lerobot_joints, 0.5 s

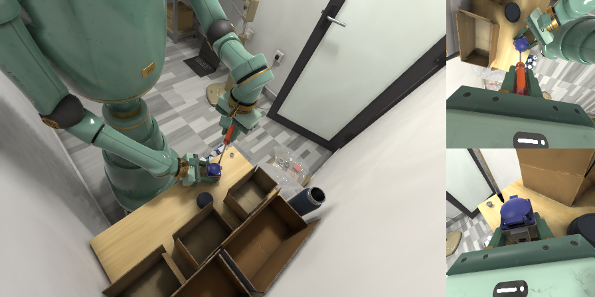R joints 1 -1 -14 64 100 -21 80, 441 -53 768, 75 52 -41, 57 -82 -1, 51. L joints 50 -5 -52 78 91 -141 5, 445 -32 997, -1 -1 -100, -96 28 0, 23. Torso joints 447. Base. Camera 504 -407 1461, -9 57 -82, 88 43 20
{"right_j1.pos": 0.6, "right_j2.pos": -1.4, "right_j3.pos": -14.4, "right_j4.pos": 63.9, "right_j5.pos": 100.0, "right_j6.pos": -20.7, "right_j7.pos": 79.9, "right_grip.pos": 47, "left_j1.pos": 50.0, "left_j2.pos": -4.6, "left_j3.pos": -52.0, "left_j4.pos": 77.7, "left_j5.pos": 90.6, "left_j6.pos": -141.1, "left_j7.pos": 4.9, "left_grip.pos": 21, "t1.pos": 447.1, "forward.pos": 0.0, "left.pos": 0.0, "turn_left.pos": 0.0}

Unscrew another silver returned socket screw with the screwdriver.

{"right_j1.pos": 0.5, "right_j2.pos": -1.3, "right_j3.pos": -14.6, "right_j4.pos": 64.1, "right_j5.pos": 99.7, "right_j6.pos": -20.6, "right_j7.pos": 80.3, "right_grip.pos": 38, "left_j1.pos": 49.6, "left_j2.pos": -3.7, "left_j3.pos": -52.4, "left_j4.pos": 79.6, "left_j5.pos": 91.8, "left_j6.pos": -142.4, "left_j7.pos": -61.1, "left_grip.pos": 0, "t1.pos": 446.5, "forward.pos": 0.0, "left.pos": 0.0, "turn_left.pos": 0.0}
